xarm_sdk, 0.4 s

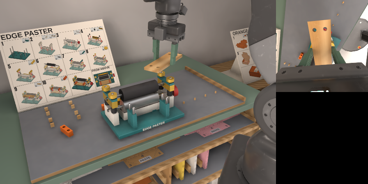R 436 -238 1017, 5 -2 -100, -99 12 -6, 53. Base. Camera 122 483 1319, 44 -76 -48, -87 -49 -4
arm.set_servo_cartesian([435.6, -238.0, 1017.2, -176.8, -0.7, -96.8])
arm.set_gripper_position(410)
base.move(0.0, 0.0, 0.0)

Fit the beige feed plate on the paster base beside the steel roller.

arm.set_servo_cartesian([434.5, -139.7, 993.1, -176.2, -0.1, -118.2])
arm.set_gripper_position(334)
